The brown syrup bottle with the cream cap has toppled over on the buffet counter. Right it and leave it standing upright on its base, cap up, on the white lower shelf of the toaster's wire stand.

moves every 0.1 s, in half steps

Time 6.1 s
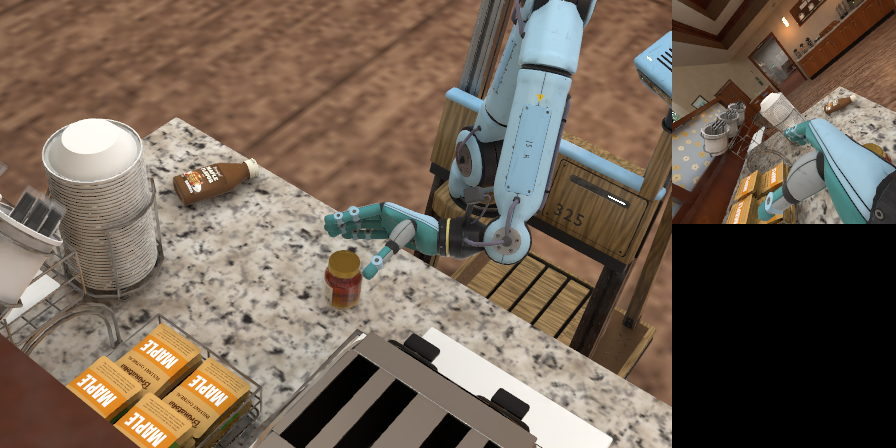C545 R516752485414520453452501588096t515488623i521606624m504606625r487607622l472604602e591680551

R501498502
R490504512501500498500
R476514526504500495500
R453526547507500492500
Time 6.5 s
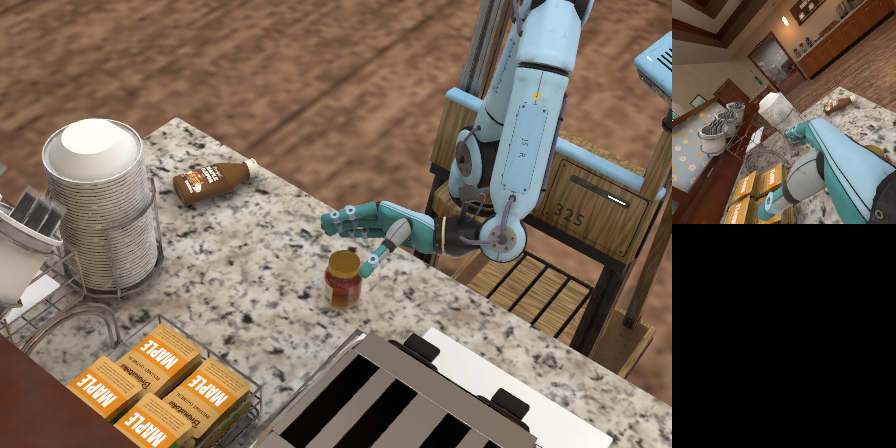C545 R513753487414522453452501588096t515488623i521606624m504606625r487607622l472604602e591679551

R435538567510500488500
R422546582510500486500
R416550590511502484500
R416552595511502482500
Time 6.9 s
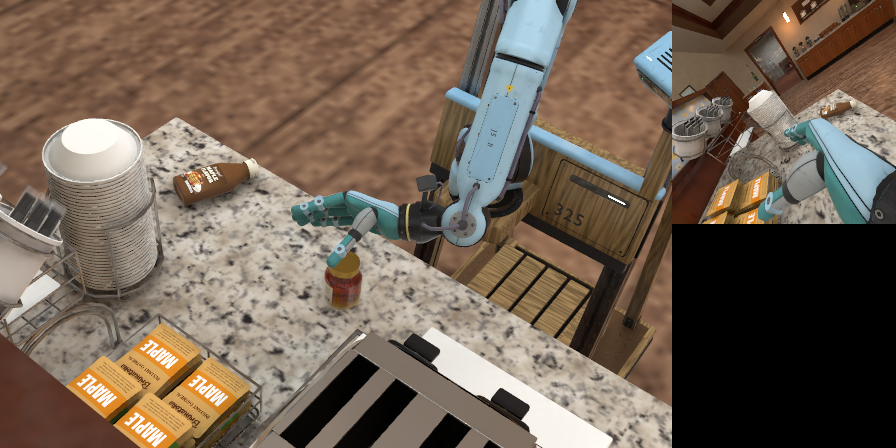C545 R501761500416531455453499588096t515488623i521606624m504606625r487607622l472604602e587679555

R418552595512502481500
R420552598512502481500
R422550598512502481500
R425550601512502481500
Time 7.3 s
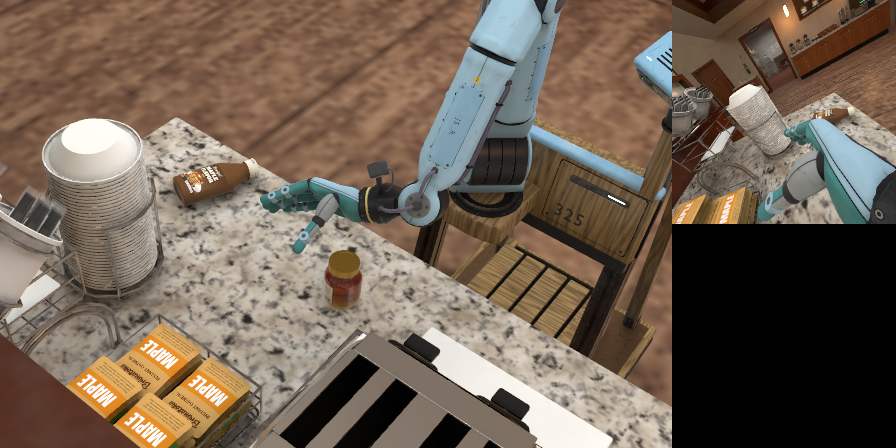C545 R487771515420542458453499588096t515488623i521606624m504606625r487607622l472604602e583678557

R426548604510502480500
R430548607512502481500
R433548608512502481500
R439548611512500481500
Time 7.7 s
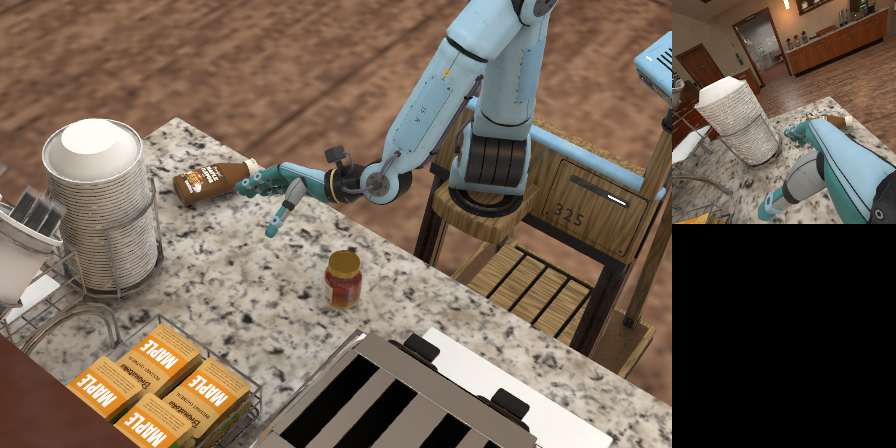C545 R476779532425554462454498589096t515488623i521606624m504606625r487607622l472604602e578679557

R444548615512500479500
R448546616511500478500e466508482
R452546617511500478500
R457544621511500478500
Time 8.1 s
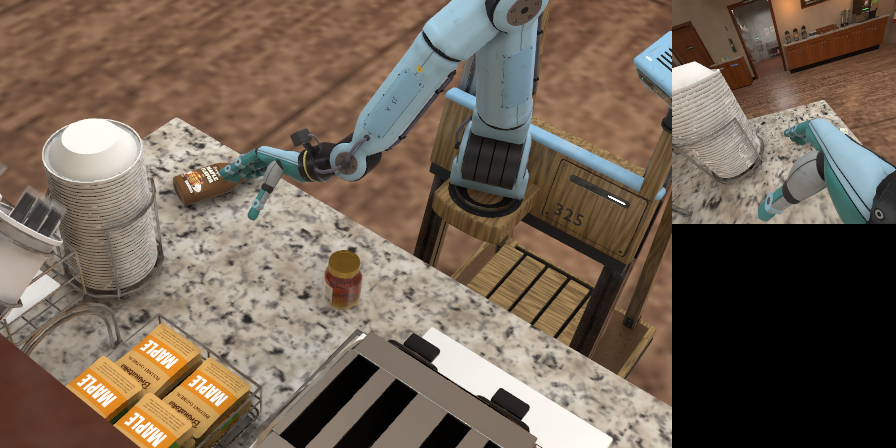C545 R467788551432565465453498588096t515488623i521606624m504606625r487607622l472604602e572680554

R462544624512500479500
R466544625513500477500
R468544626513500477500
R470542627511500476500
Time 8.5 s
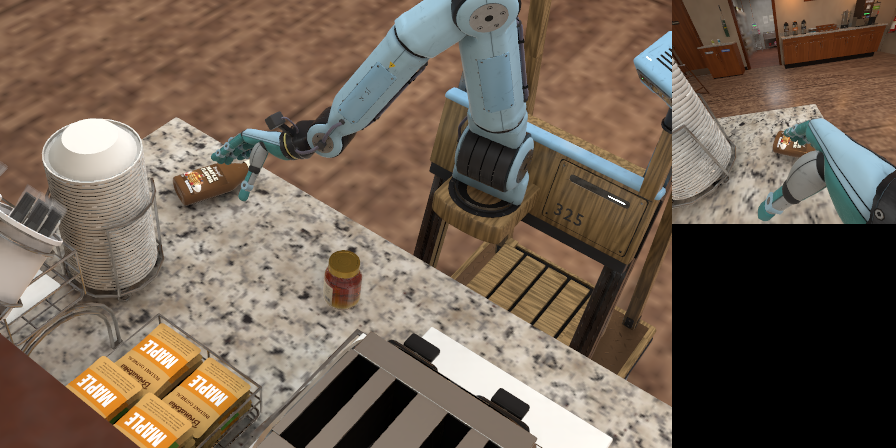C545 R461796572441575469452499588096t515488623i521606624m504606625r487607622l472604602e563682553

R472542627511500476500
R475540622511498478500
R479536615510498480500e433514553
R484530599509498482500e445510559
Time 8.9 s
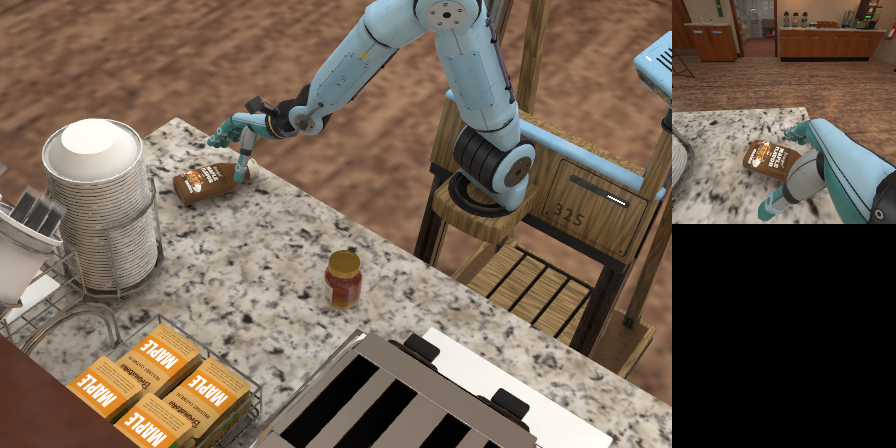C545 R457802589450583473451499587096t515488623i521606624m504606625r487607622l472604602e550685559

R487524580506500485500e459508557
R491514552505500491500
R496506528
hold
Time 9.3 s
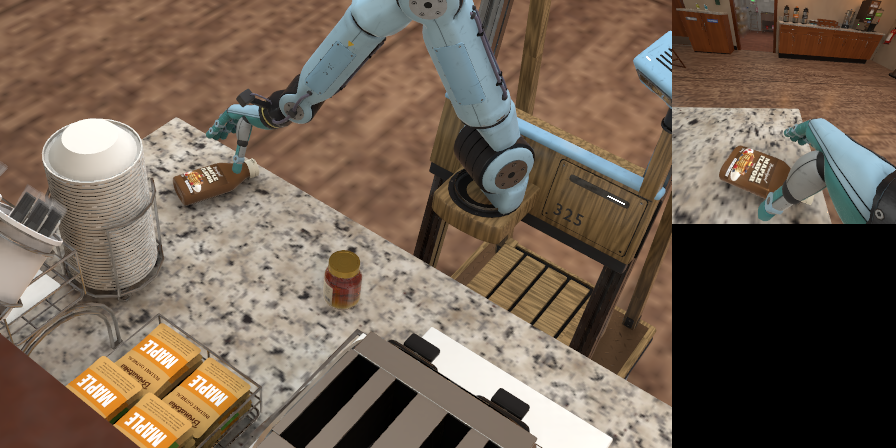C545 R456806600456587475451500587096t515488623i521606624m504606625r487607622l472604602e545686566

hold
R502498501500500500500
hold
R501502498t500502501i500498501m500498500r500498500l500499501
R492518491t500505501i500495501m500495500r500495500l500497502
R484538483t500504501m500495500r500495500e457518504
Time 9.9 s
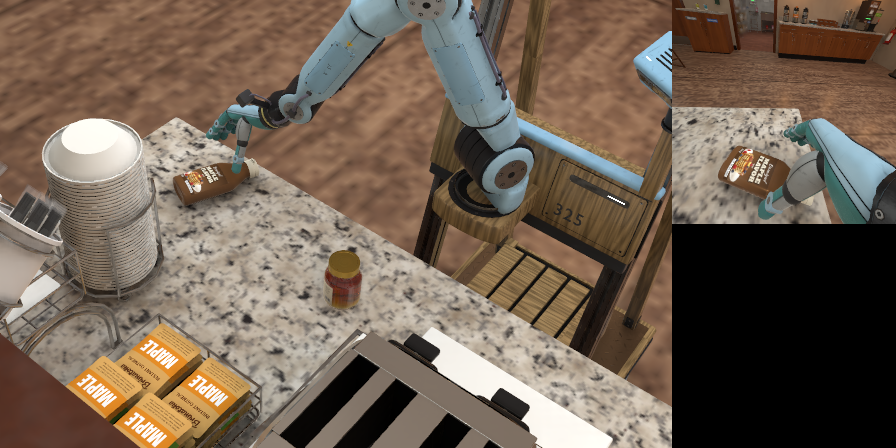C545 R455806600456587476451500587096t515490624i521603625m504604625r488604622l472603603e544686566

R475554478t500504501i500495500m500495500r500495500l500497501e440528512
R473560480t500506500i500495500m500495500r500495500l500497502e436532519
R473556484i500495500m500495500r500495500l500499501e438532520
R477550485t500504500i500495500m500495500r500495500l500501500e447530518
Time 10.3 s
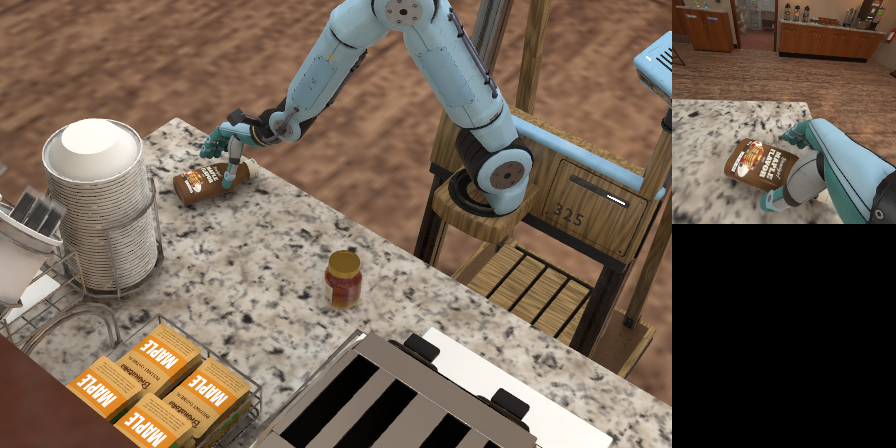C545 R451815597456587476451500587086t515497625i521597625m504598625r488598622l472600605e534691568

R482538489t500505500i500495500m500495500r500495500l500499501e460522517
R488526490t500505500i500495500m500495500r500495500l500496502
R493512496t500505500i500495500m500495500r500495500l500497502
R499504498t500505500i500495500m500495500r500495500l501497501
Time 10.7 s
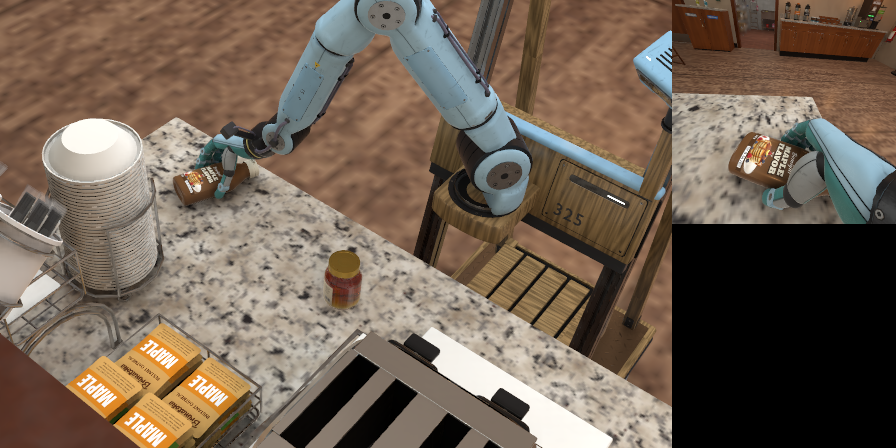C545 R448821595456587476451500587072t515503624i521589625m504591625r488591622l472597606e528694570

Rt500505500i500495500m500495500r500495500l501496502
Rt500499500i500499500m500495500r500495500l500495502
Rt500499500m500495500r500495500l500495501
R502498501t500511500i500494500m500498500r500496500l500493501
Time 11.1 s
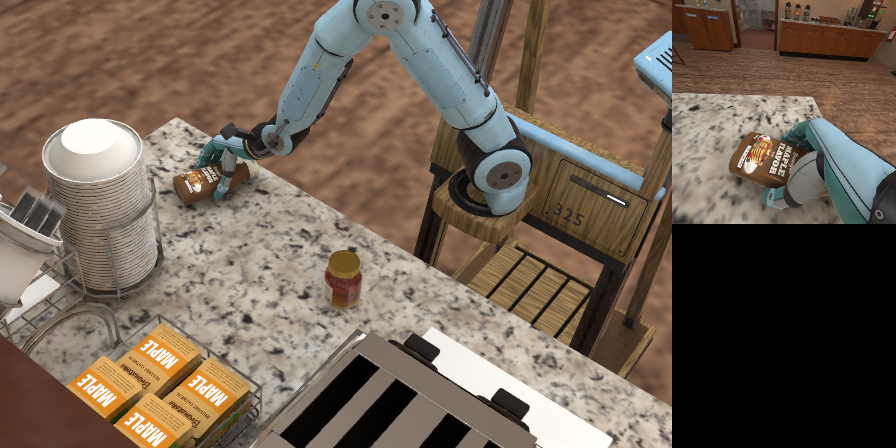C545 R448822595456587476451500587069t515503624i521588625m504586625r488585622l473590609e528694570

Rt501530497i500485499m500495499l500495500
Rt503544492i499478498m500491499r500495500
Rt503545490i499477497m500489498r500494500
Rt503545490i499474497m500487498l500498500
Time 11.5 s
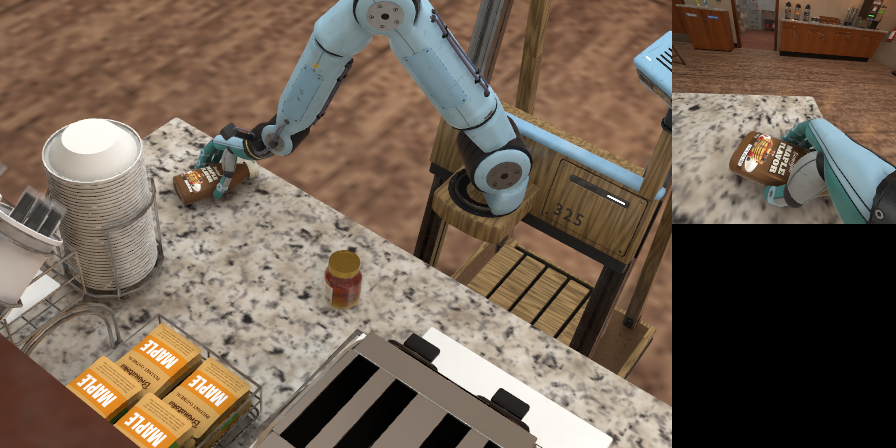C545 R448822595456587475451500587064t516507624i521587625m504586625r487584622l473584609e528694570

hold
Rl500498500
R504494501t502545489r501493499
Rm501487498l500497500
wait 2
R502476499497500497500t501545489l500499500
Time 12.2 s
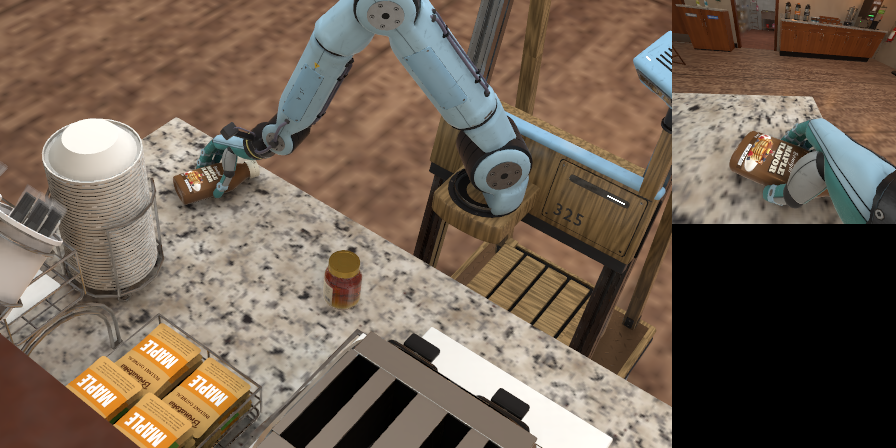C545 R448822595456587475451500587064t516507625i520587625m504586625r487584622l472582609e528694570

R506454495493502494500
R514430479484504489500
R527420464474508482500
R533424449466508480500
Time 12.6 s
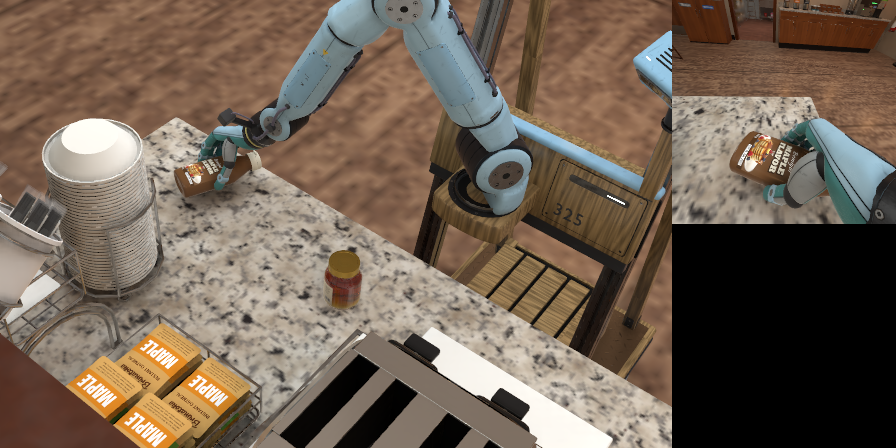C545 R450813592460587470453509588064t516507625i520587625m504586625r487584622l472582609e537689568

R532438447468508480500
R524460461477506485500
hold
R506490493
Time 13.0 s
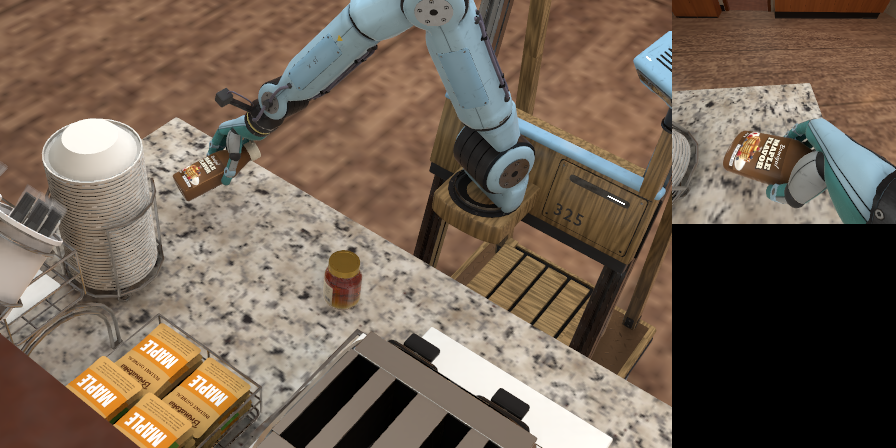C545 R454806585467585459458526587041t513523623i520580625m504578624r488578621l472581609e546686561

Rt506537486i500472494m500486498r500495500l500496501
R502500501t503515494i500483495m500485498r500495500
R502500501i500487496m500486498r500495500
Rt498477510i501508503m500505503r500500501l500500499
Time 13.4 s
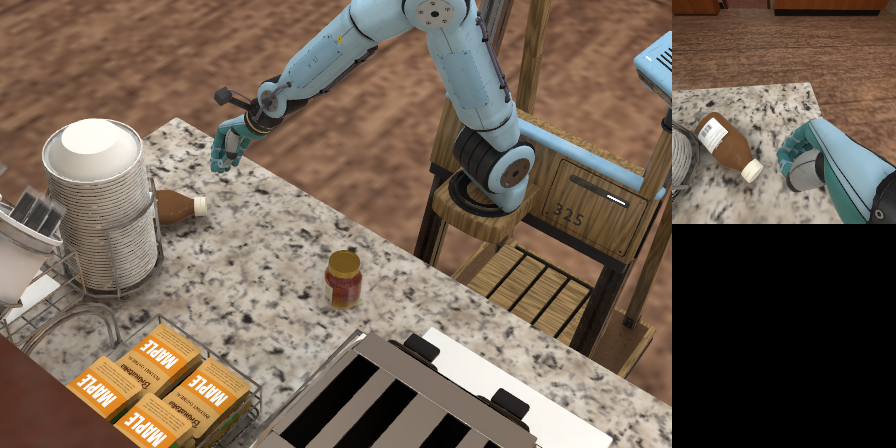C545 R454805585467585459458526587000t517552615i520559622m504560622r488573621l472577610e546686561

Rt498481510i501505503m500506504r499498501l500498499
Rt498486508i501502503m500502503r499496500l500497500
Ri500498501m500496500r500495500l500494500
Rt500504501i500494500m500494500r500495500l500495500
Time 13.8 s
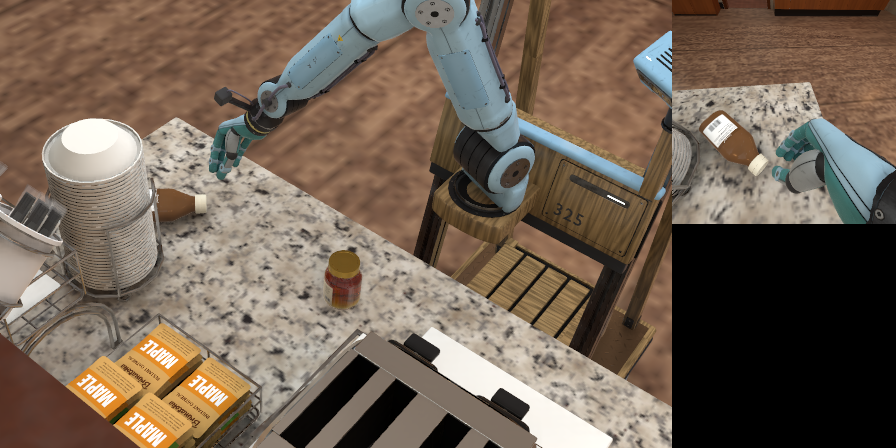C545 R454805585467585459458526587013t515535624i521562626m504564625r487569622l473574609e546686561

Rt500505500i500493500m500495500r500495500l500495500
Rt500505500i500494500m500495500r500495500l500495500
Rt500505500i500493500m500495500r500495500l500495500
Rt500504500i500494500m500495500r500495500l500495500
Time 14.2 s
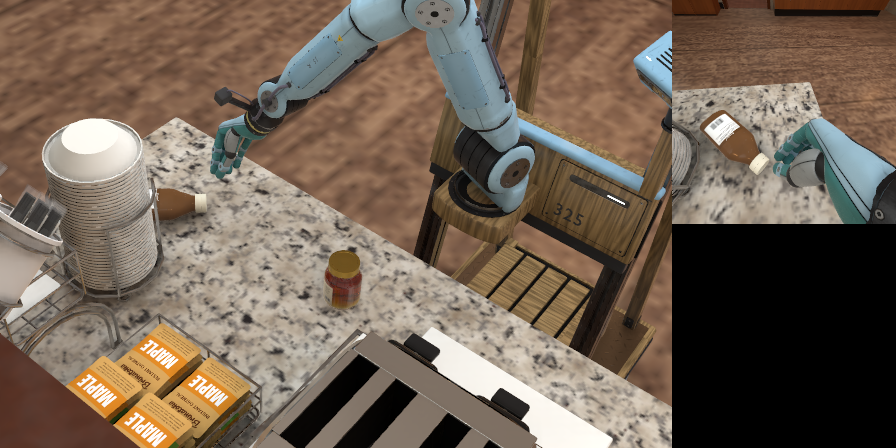C545 R454806585467585459458526587000t515541625i521555626m504557626r487563622l473567609e546686561

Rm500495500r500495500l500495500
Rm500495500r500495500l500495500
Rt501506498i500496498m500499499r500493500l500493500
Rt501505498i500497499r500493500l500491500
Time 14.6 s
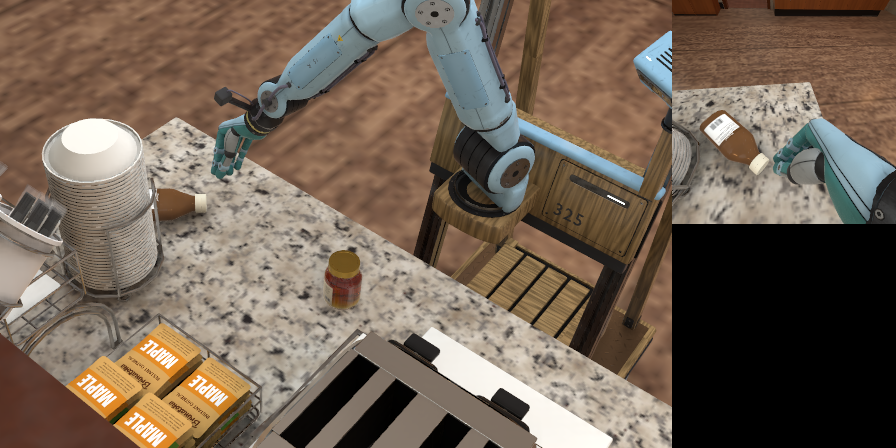C545 R454806585467585459458526587000t515541625i521551626m504552625r487556622l473560609e546686561

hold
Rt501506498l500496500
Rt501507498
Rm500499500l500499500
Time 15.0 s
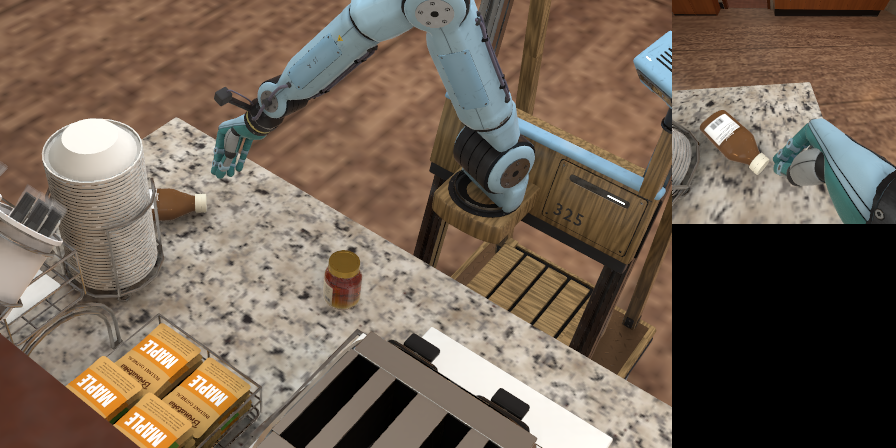C545 R454806585467585459458526587000t514541625i521550626m504553625r487551622l472553609e546686561

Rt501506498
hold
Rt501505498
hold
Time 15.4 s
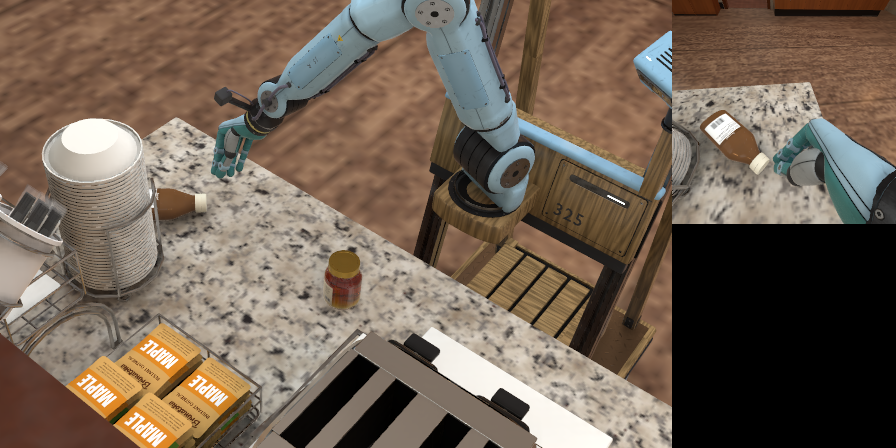C545 R454806585467585459458526587000t514542624i521551626m504552625r487551622l473553609e546686561

hold
hold
Ri500499499
R502496501496504501500t500499500i500504501m499505502r500505501l499504501
R500496500491510502500t500478503i502521504m499519504r499522504l496519503
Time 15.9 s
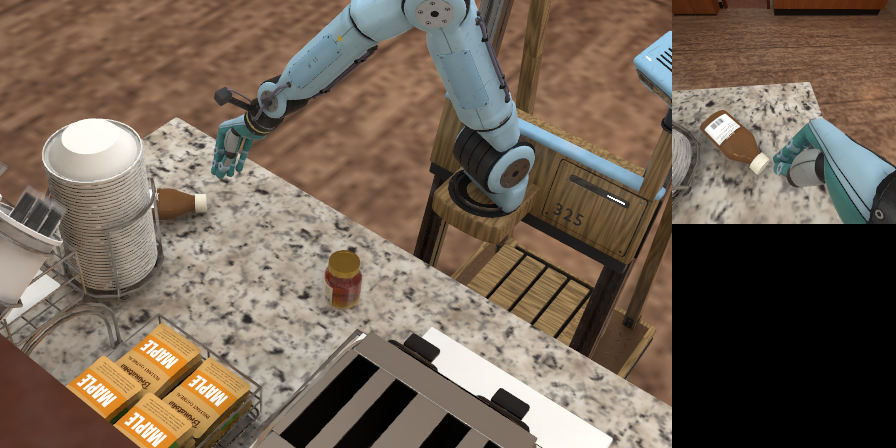C545 R454805585467585458459527587000t514540625i521552626m504556626r487555623l472556610e546686561

R500494500483518501500t500454500i503542502m500539503r498545502l497541498
R501492498477526500500t501451497i500550497m500546498r500544499l500543492
R502492499471532500500r502529496l502524493
R503490497469536499500i498520495m500516497r502514496l504509496
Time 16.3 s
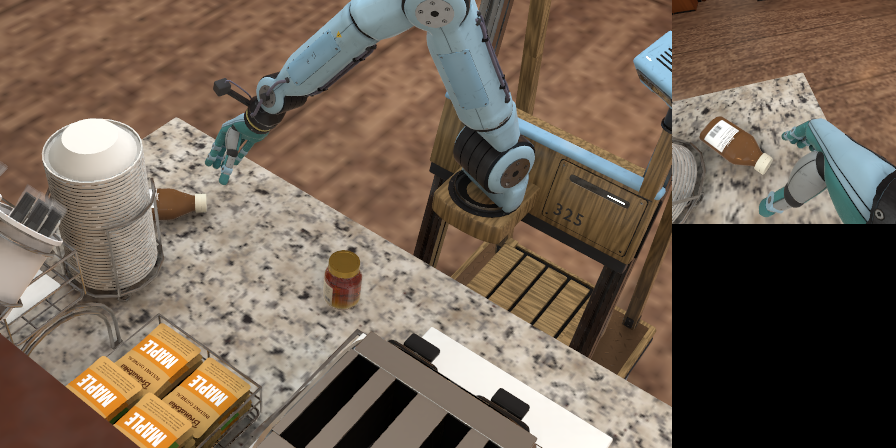C545 R454804584460579453472538588096t515490623i522600626m504604626r487602623l471597606e547686561

R505490497466538501500l501507496
R503490497466538501500t500499500i500504499
R504490495466538501500r500501500
R501490496467536499500
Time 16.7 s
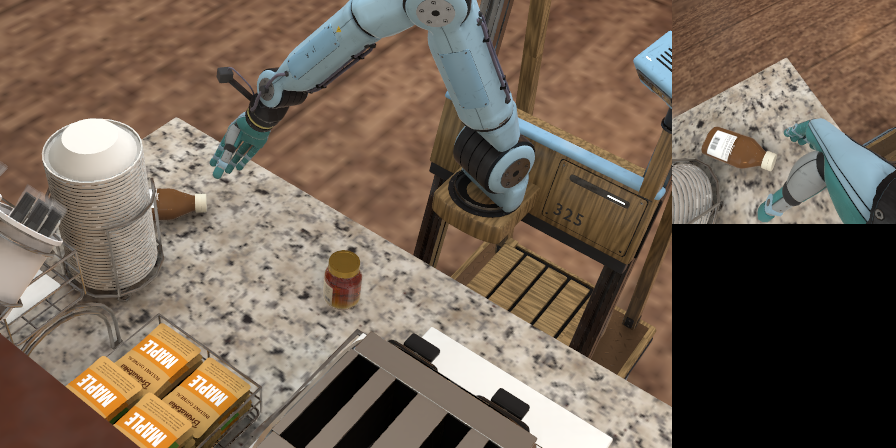C545 R454803584450570449489553584096t515487623i521606624m504606625r488607621l472601604e547685561

R502488494467536499500
R501488496469538499500
R500488494469538499500
R498488493470538497500
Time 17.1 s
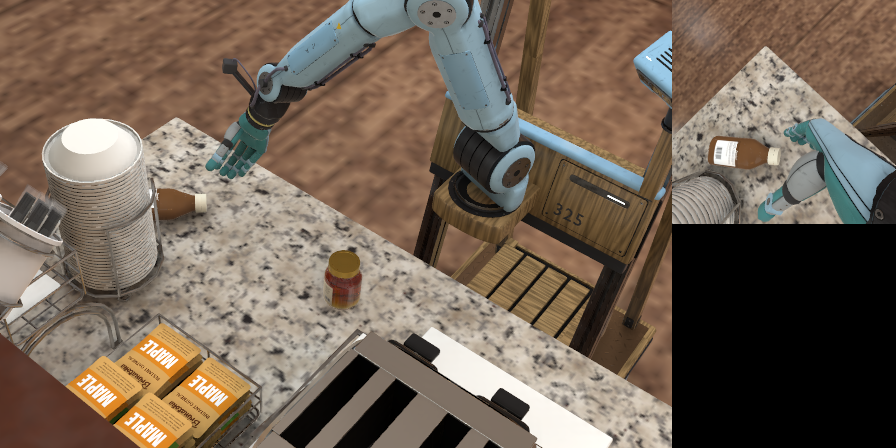C545 R453801582438560449508569572096t515488623i521606624m504606625r488607621l472601604e548685560

R496488491468538497500
R496488493468538497500
R494488492470538497500
R493488494470538497500
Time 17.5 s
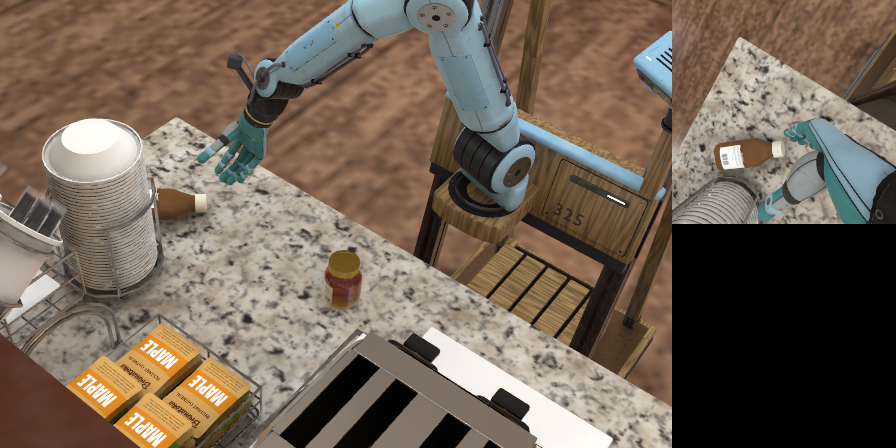C545 R451799581429553454523580555096t515488623i521606624m504606625r488607621l472601604e548686558

R492490491470538496500
R492490491468538495500
R492490491468538495500
R492488493468538495500
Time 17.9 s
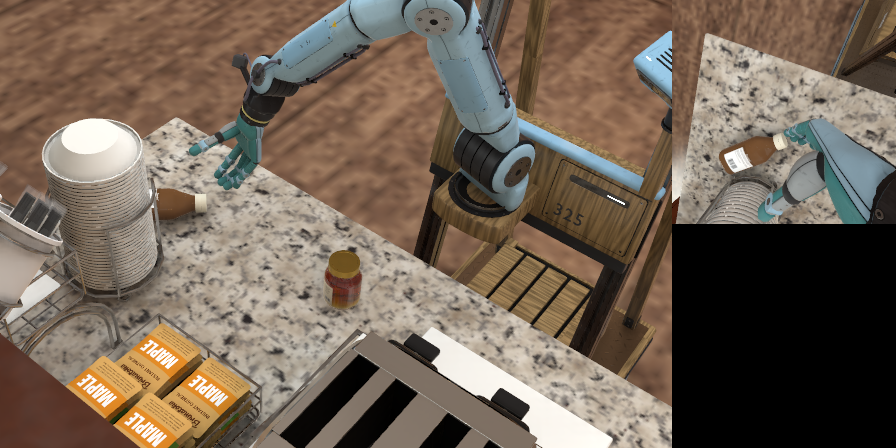C545 R449797580421547461536587534096t515488623i521606624m504606625r488607621l472601604e547686557

R492490493471538494500
R492490493471538494500
R492492493469538491500
R492492493469536491500
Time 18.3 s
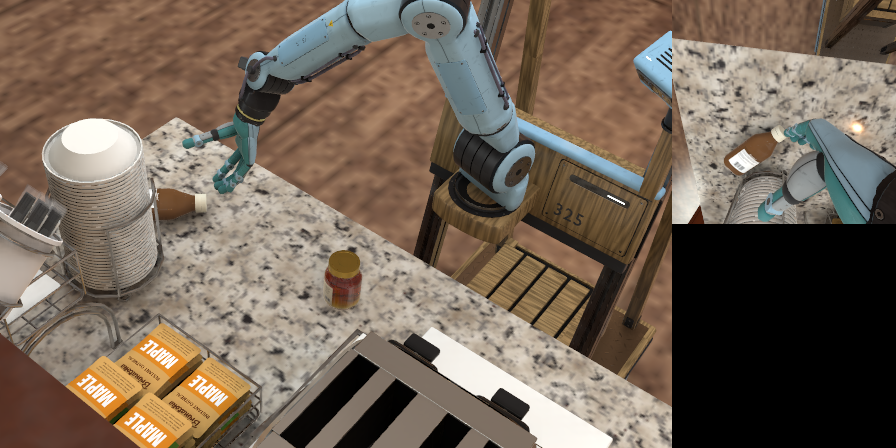C545 R448796579416545470543589513096t515488623i521606624m504606625r488607621l472601604e546687556

R492494493467536491500
R492494493469536491500
R491494495468536489500
R491496495468536487500
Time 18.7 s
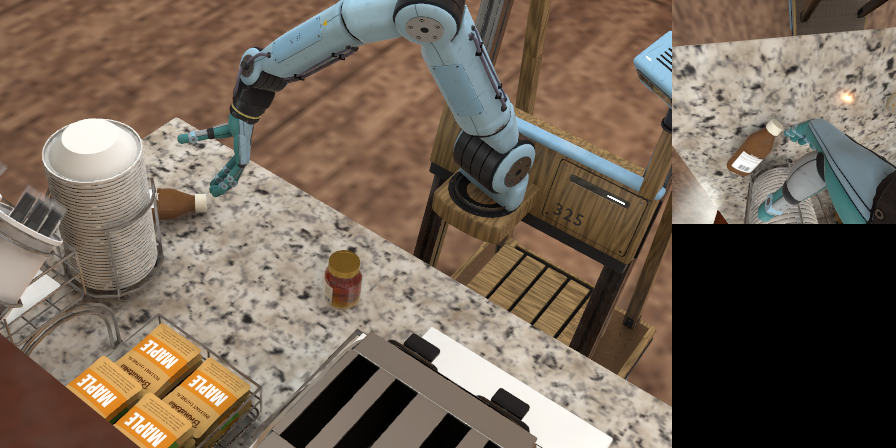C545 R446796579413545480548587487096t515488623i521606624m504606625r488607621l472601604e544688555

R493498496468536487500
R493498496468536487500
R491498495468534487500
R490500497467534484500
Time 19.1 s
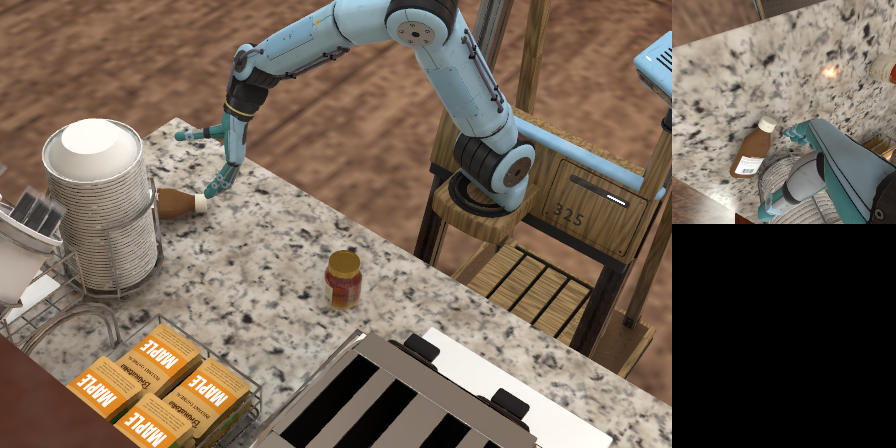C545 R444796578414550491549577459096t515488623i521606624m504606625r488607621l472601604e541690554

R490504497467534484500
R490506497467532484500
R488506497467532484500
R488508497468532482500
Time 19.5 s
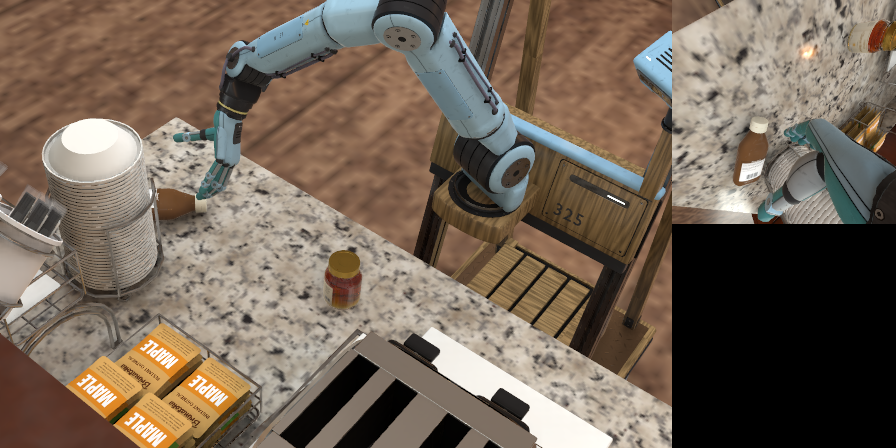C545 R442797578418557496546562437096t515488623i521606624m504606625r488607621l472601604e536692554

R486510498468532482500
R486510498468532482500
R484514497468532482500
R484514497466530482500
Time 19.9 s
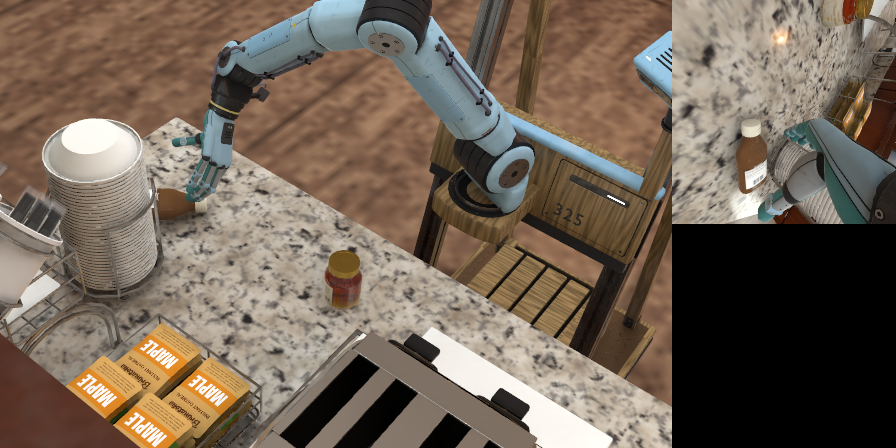C545 R440800577424565500538544419096t515488623i521606624m504606625r488607621l472601604e531695555

R484516499466530480500
R481516501466530480500
R479518500466530480500
R479520500466530480500
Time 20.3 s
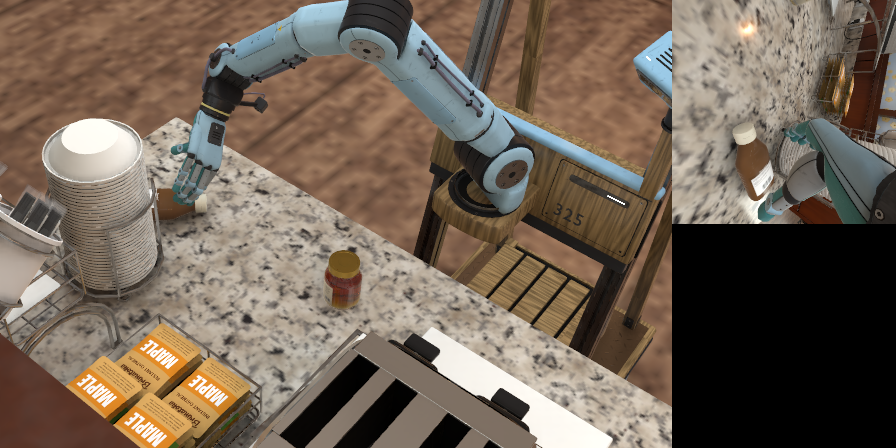C545 R436803577432574499527523407096t515488623i521606624m504606625r488607621l472601604e524700557

R481518501468528482500
R483516501470528483500
R487514502473524486500
R489510501479518488500
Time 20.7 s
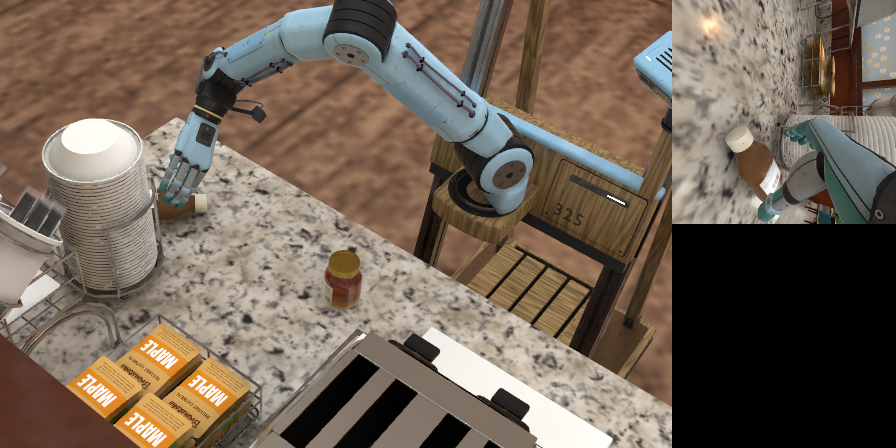C545 R434807577439579496514505401096t515488623i521606624m504606625r488607621l472601604e518704560

R493506502486512492500
R498502501
hold
hold
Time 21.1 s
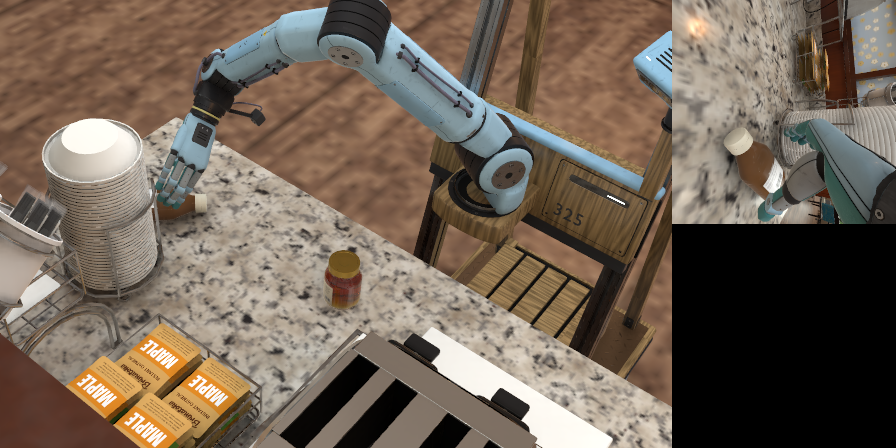C545 R433808577442581494510500401096t515488623i521606624m504606625r488607621l472601604e516706561

R490514499500502500500t500502501i500495501m500499500r500498500l500497501
R476532497499504502500t500505501i500491501m500495500r500495500l500495503
R464550496r500495500l500495503
R460558495t500507501i500495500m500495500r500495500l500495502
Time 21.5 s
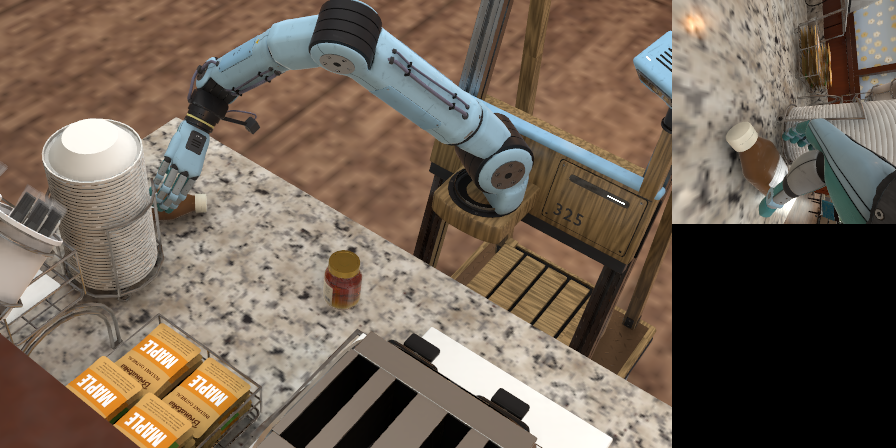C545 R429813577441581495508500400092t515492624i521597625m504601625r488602621l473595607e512709561

R464554496i500495500m500495500r500495500l500496502
R468546497500500500500i500495500m500495500r500495500l500495501
R476534497i500495500m500495500r500495500l499495501
R484524499t500501499i500495500m500495500r500495500l499495500
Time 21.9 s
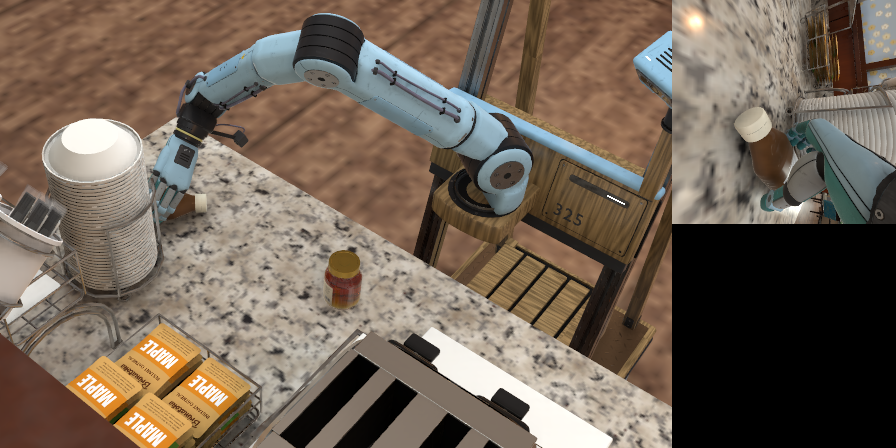C545 R423821577442581495508500400081t515497625i521591625m504595625r488595621l473587609e506716561

R490512499t500503500i500494500m500495500r500495500l500494500
Rt500504500i500499500m500495500r500495500l500495500
Rt500504500m500495500r500495500l500494500
Rt500504500m500495500r500495500l500494500
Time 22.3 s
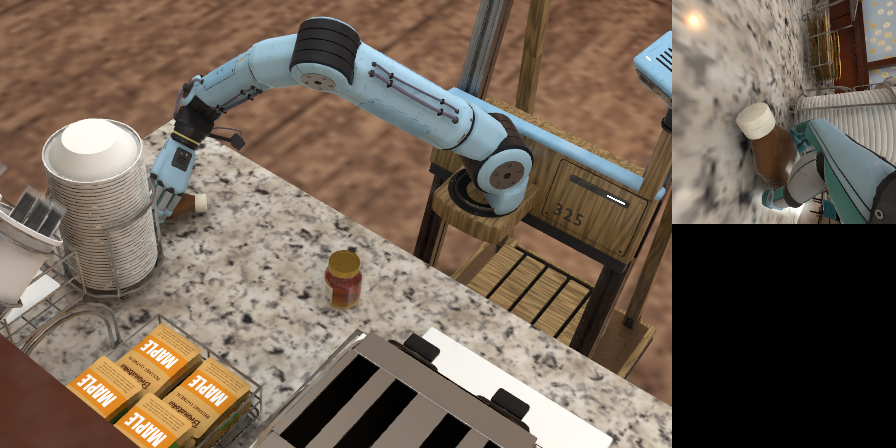C545 R422822576441581495508500400073t515502625i521590625m504590625r488589621l473580609e504718561

Rt500504500m500501500r500495500l500495500
Rt500504500m500501500r500495500l500495500
Rt500504500r500495500l500495500
Rt500504500r499500500l500495500
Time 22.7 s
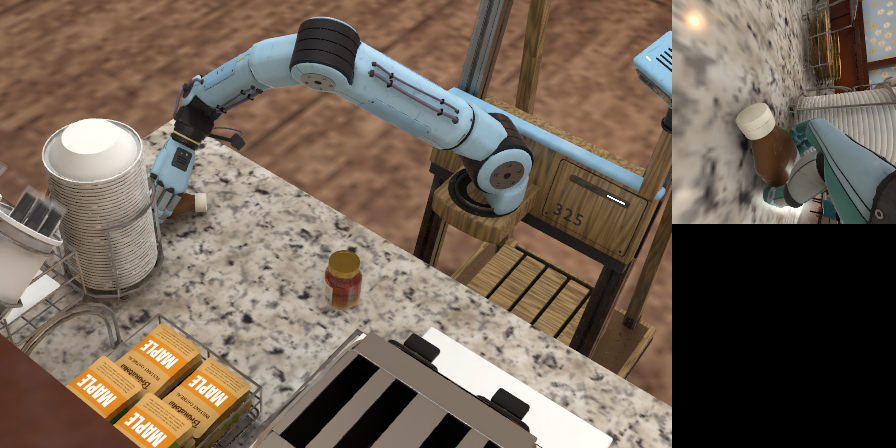C545 R422822576441581495508500400069t515505625i521589625m504591625r488585621l473573609e504718561

Rt500505500i500496500m500499500r500499500l500510501
Rt501518499i499489500m500495499r500498500l500514500
Rt502531496i499483499m500491499r500496500
Rt502535494i499482499m500490499r500495500
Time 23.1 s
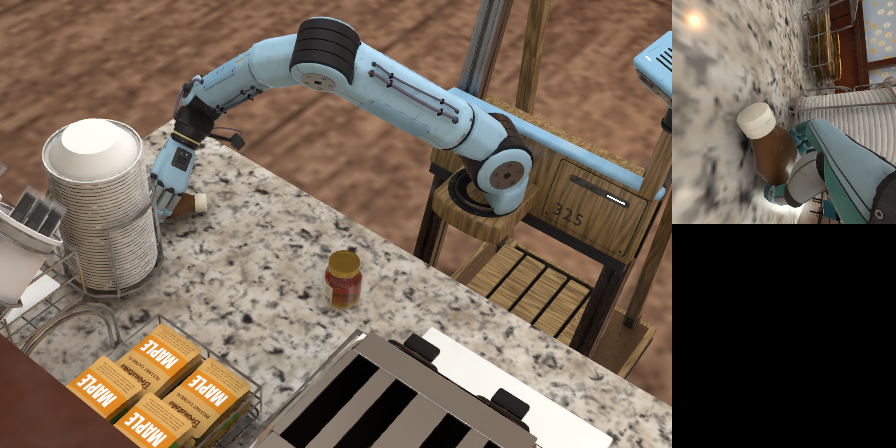C545 R422823577441581495508500400065t515508625i521587625m504589625r487586621l473586609e504718561

Rt502536493i499479498m501488499r500494500
Rl500497500
Rr501494500
hold
R505490504498500499500
R509478511496498501500
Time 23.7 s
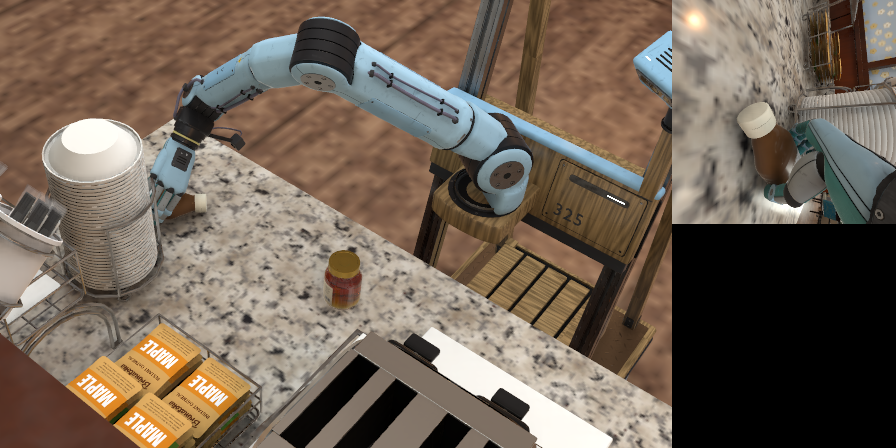C545 R422822577441581495508500400064t516509625i521587625m504589625r487585621l473583609e504718561

R519458522494498500500
R533434530492500498500
R547422530491502495500t499535493
R555422524491502495500
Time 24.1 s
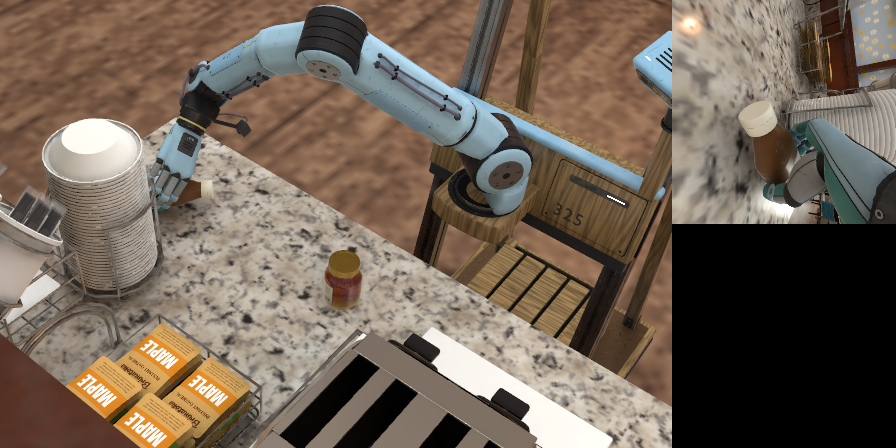C545 R426815580442581492509496400064t517509625i521587625m504589625r487585622l473583609e508713565

R547438516491502495500
R531462509495502496500
Rt498536493i500479498
hold
